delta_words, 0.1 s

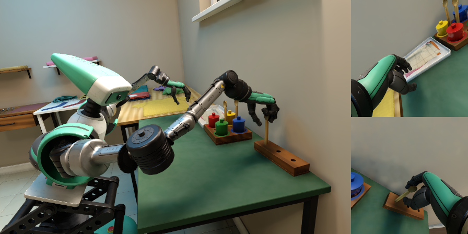R 290 283 705, 24 97 5, 96 -24 16, 24, tips 15 27 124, 24 67 125, 6 66 125, -10 41 66, -21 39 59. L 8 287 1138, 18 98 2, -98 18 -11, 41, tips 14 -19 124, 21 -75 125, 4 -75 126, -13 -75 122, -28 -77 109. Base. Camera 1189, -4 31 95, 99 11 0

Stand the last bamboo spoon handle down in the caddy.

R down 6 open 1t500500500i500500500m500500500r500500500l500500500 L right 0 open 1t500500500i500500500m500501500r500500500l500501500 B500500500
